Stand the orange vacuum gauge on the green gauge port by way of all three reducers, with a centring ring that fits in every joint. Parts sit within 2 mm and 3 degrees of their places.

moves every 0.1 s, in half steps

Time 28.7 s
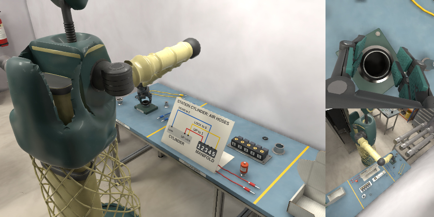C530 R459755726505583556600499493059e534632641

hold
hold
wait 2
R497500501
hold
hold
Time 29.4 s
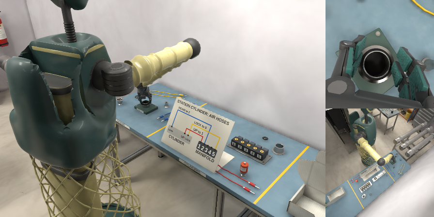C530 R459755726505583556600499493059e534633641

hold
R500500500500500500518
hold
hold
hold
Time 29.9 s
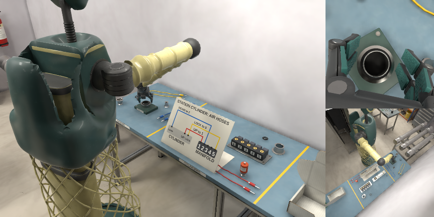C530 R459755726505583556600499493077e534633641

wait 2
R503478493500502500500
R515458482500504500500
R548458473500508500500
R582472464500514500500
R603482464500518500500
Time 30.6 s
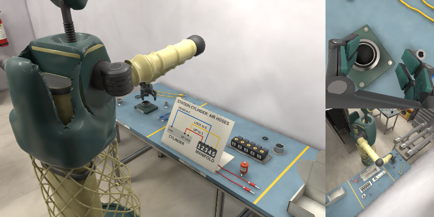C530 R466748721508583556599499488077e541626633

R607488465501520498500
R604490466501520498500
R605490464501520498500
R608490463501520498500
R608492461501520498500
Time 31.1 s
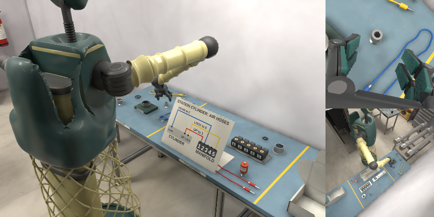C530 R498745711519582554595498468077e555623615

R606492461501520498500
R603492459501520498500
R601492457501520498500
R603492453501520498500
R602494450501520498500
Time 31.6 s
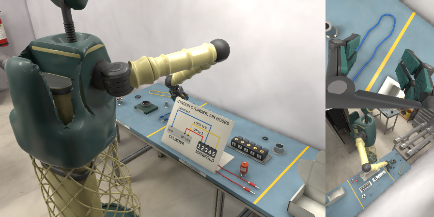C530 R526743699530581550588498452077e566621595

R600496448501520498500
R599496447501518498500
R597496446501518498500
R596498442501520498500
R593498439501520498500
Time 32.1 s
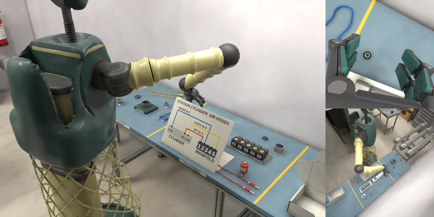C530 R551742686538581546579498438077e572621574

R591498438501520498500
R592500436501520498500
R594500437501520498500
R593498439501520498500
R592498436501520498500
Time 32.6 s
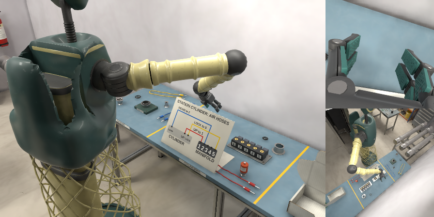C530 R579742668547580538565498424077e575622554

R590500435501520498500
R589500433501520498500
R587502432501520498500
R587504428501520498500
R585504427501520498500
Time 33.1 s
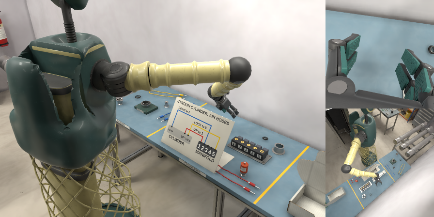C530 R604742649554579529550499413077e576624536

R583502426501520498500
R580504423501520498500
R579506420501520498500
R577508418501520498500
R574508416501520498500
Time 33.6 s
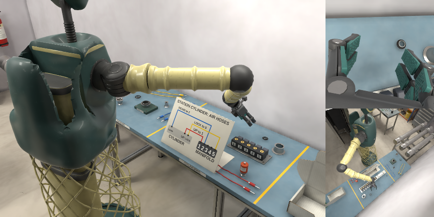C530 R626744628559578520533499406077e574627522

R572508416501518498500
R572508416501518498500
R572508416501520498500
R572508416499520497500
R570508415499520497500
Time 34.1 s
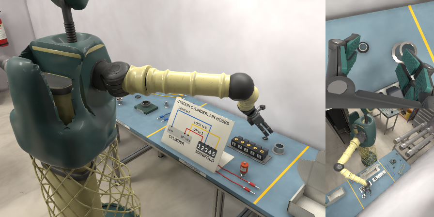C530 R646747605562578510516500401077e572630511

R567512418501520498500
R559516426501518496500
R538522450
R515526478499504497500
R499516497498502499500
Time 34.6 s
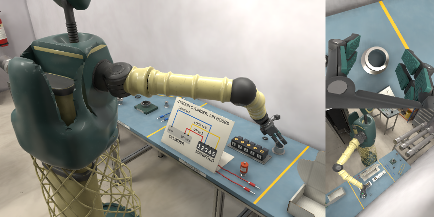C530 R660753589564577503504501400077e571632509

hold
R490492505
hold
hold
hold
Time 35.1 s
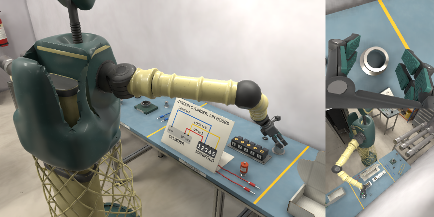C530 R661755588564577502503500400077e571632508

R488494504
R485494505
R485494505
R487496506
hold
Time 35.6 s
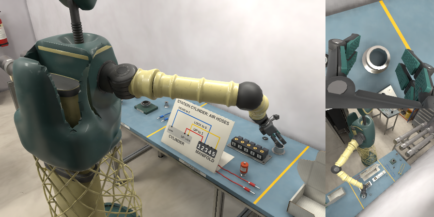C530 R659753589564577502503500400077e571632507

hold
hold
hold
hold
hold
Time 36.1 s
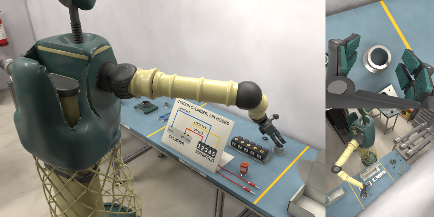C530 R659753590564577502503500400077e571632507

hold
hold
hold
R499506497
R502508494
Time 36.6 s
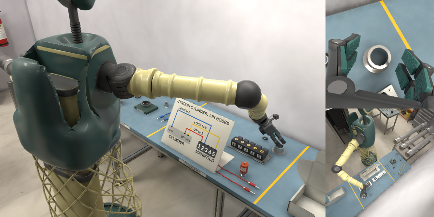C530 R659753590564577502503500400077e571632508

R502508494
R500508496
hold
hold
hold
